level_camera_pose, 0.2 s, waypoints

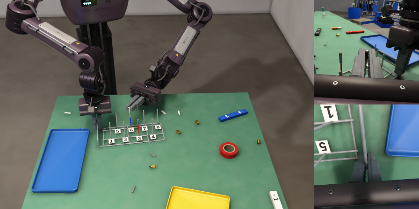R -230 923 1068, 0 100 1, -99 0 -14, 4. L -104 844 1079, -53 1 -85, -85 1 53, 5. Base. Camera 944, -1 61 79, 100 1 0
R442731517500600501401500486004 L474711520447501415415501553005 B500500500

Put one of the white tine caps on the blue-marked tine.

R442731517499600501401500486000 L474712520447501415415500553000
